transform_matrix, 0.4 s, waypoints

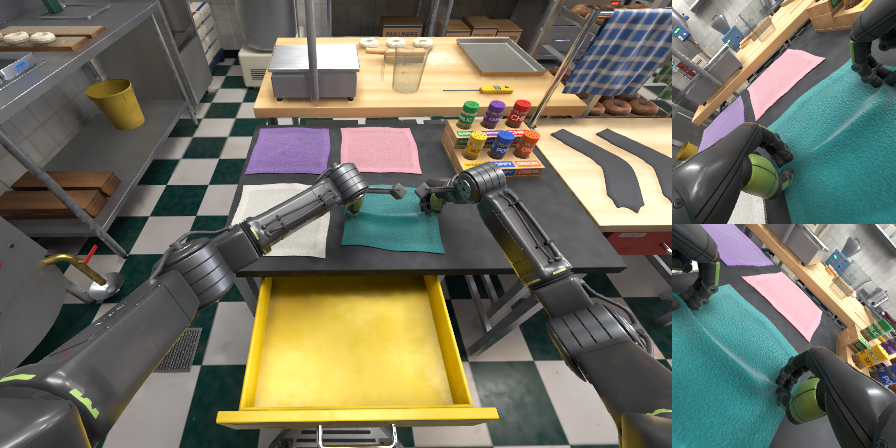R 606 -244 854, 0 0 -100, 99 13 0, 0, tips 16 44 119, 23 60 123, 5 59 122, -10 40 62, -21 40 56. L 605 -47 856, 2 0 -100, -99 11 -2, 7, tips 15 -39 122, 23 -62 125, 6 -59 124, -10 -40 64, -21 -39 57. Base. Head 0 50. Camera 101 -1 1410, 64 0 -77, 0 -100 0
right matrix: -0.130 0.992 0.004 0.606 0.992 0.130 -0.001 -0.244 -0.002 0.003 -1.000 0.854; gripper: 0.000; thumb: 0.016 0.044 0.119; index: 0.023 0.060 0.123; middle: 0.005 0.059 0.122; ring: -0.010 0.040 0.062; little: -0.021 0.040 0.056
left matrix: -0.107 -0.994 0.019 0.605 -0.994 0.107 0.000 -0.047 -0.002 -0.019 -1.000 0.856; gripper: 0.007; thumb: 0.015 -0.039 0.122; index: 0.023 -0.062 0.125; middle: 0.006 -0.059 0.124; ring: -0.010 -0.040 0.064; little: -0.021 -0.039 0.057
base: 0.000 0.000 0.000
head: 0.000 0.871

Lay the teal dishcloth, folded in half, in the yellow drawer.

right matrix: -0.129 0.992 -0.001 0.604 0.992 0.129 -0.003 -0.245 -0.003 -0.001 -1.000 0.850; thumb: 0.017 0.052 0.117; index: 0.022 0.051 0.122; middle: 0.006 0.052 0.121; ring: -0.009 0.041 0.058; little: -0.021 0.041 0.053
left matrix: -0.107 -0.994 0.012 0.603 -0.994 0.107 0.004 -0.046 -0.005 -0.012 -1.000 0.851; gripper: 0.000; thumb: 0.018 -0.057 0.115; index: 0.022 -0.049 0.121; middle: 0.005 -0.050 0.120; ring: -0.010 -0.040 0.060; little: -0.021 -0.039 0.054
